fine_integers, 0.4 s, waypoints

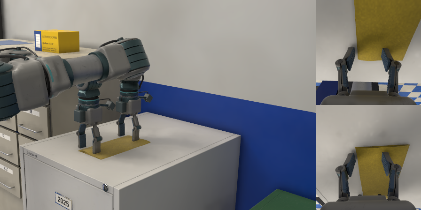R 640 -44 16, 1 2 -100, -1 -100 -2, 58. L 468 -41 15, 0 1 -100, -1 -100 -1, 58. Base. Camera -285 -963 443, 74 63 -24, 65 -76 3
63970,-4393,1550,-31233,150,-101,5824,46780,-4054,1521,-31291,85,46,5836,0,0,0

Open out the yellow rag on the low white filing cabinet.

63969,-4833,1476,-31331,152,-103,4028,46847,-4480,1471,-31283,86,70,4045,-11,8,0
